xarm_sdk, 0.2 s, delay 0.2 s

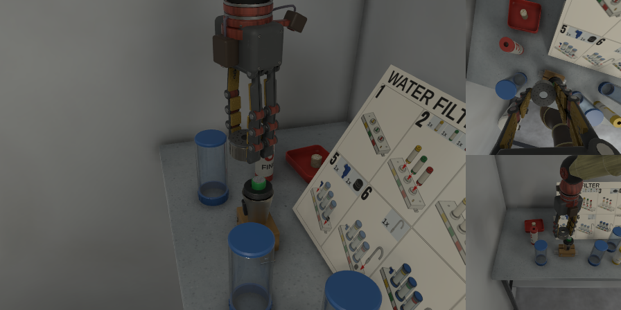R 713 177 177, 1 1 -100, 0 -100 -1, 52. Camera 397 -246 474, 48 70 -53, 82 -57 -1
arm.set_servo_cartesian([712.8, 176.6, 176.9, -179.2, -0.5, 0.1])
arm.set_gripper_position(333)

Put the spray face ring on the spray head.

arm.set_servo_cartesian([706.6, 141.9, 156.3, -179.7, -0.4, -2.2])
arm.set_gripper_position(274)
